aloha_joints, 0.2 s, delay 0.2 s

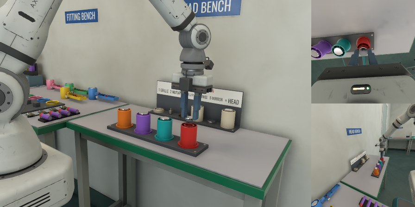R joints 28 23 112 0 46 -28, 482 -226 109, -1 0 -100, 0 -100 0, 28. Torso joints 418. Camera -137 -569 315, 77 59 -24, 61 -79 2
[0.491, 0.393, 1.948, -0.003, 0.807, -0.493, 0.25, 0.418]

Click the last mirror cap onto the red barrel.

[0.492, 0.405, 1.962, -0.003, 0.782, -0.494, 0.00, 0.418]
